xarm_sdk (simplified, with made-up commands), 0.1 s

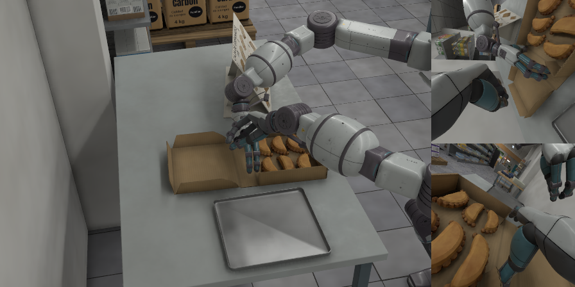R 834 -140 15, 2 18 -98, 10 98 18, 119, tips 21 -45 130, 30 160 130, 5 160 132. L 912 -18 186, 76 -6 -64, 6 100 -3, 0, tips 21 -51 153, 30 -66 155, 6 -68 154. Base. Camera 1153 1310 1195, -11 -79 -60, -98 17 -5
right.set_servo_cartesian([833.7, -139.8, 14.7, 169.4, -0.2, 174.2])
right.set_gripper_position(850)
right.move_thumb(20.9, -44.6, 129.7)
right.move_index(29.9, 159.9, 130.0)
right.move_middle(5.4, 160.1, 131.6)
left.set_servo_cartesian([912.1, -18.3, 186.3, -177.6, 49.8, 178.6])
left.set_gripper_position(0)
left.move_thumb(21.2, -51.3, 153.4)
left.move_index(29.9, -66.0, 155.0)
left.move_middle(5.8, -67.8, 153.6)
base.move(0.0, 0.0, 0.0)

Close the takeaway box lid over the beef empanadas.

right.set_servo_cartesian([833.0, -139.0, 10.6, 167.9, -0.4, 173.7])
right.move_thumb(25.8, -42.7, 130.7)
right.move_index(30.2, 159.2, 130.5)
right.move_middle(5.5, 160.1, 131.5)
left.set_servo_cartesian([917.2, -18.3, 182.3, -177.6, 49.7, 178.6])
left.move_thumb(21.5, -54.9, 151.9)
left.move_index(29.9, -63.0, 154.0)
left.move_middle(5.8, -68.6, 154.0)
